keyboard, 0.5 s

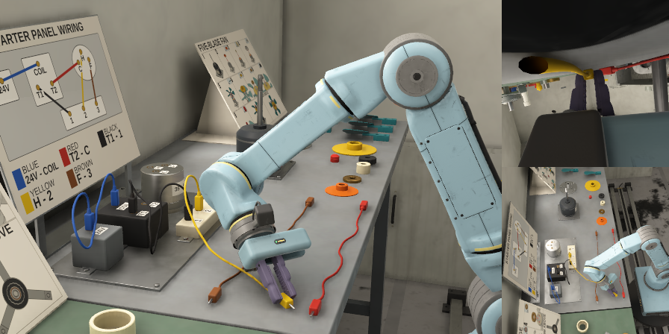R 42 465 900, 37 64 -67, 88 0 48, 12. Base. Camera 481, 0 29 96, 100 0 0

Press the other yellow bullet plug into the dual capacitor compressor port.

> a1 r7 x12
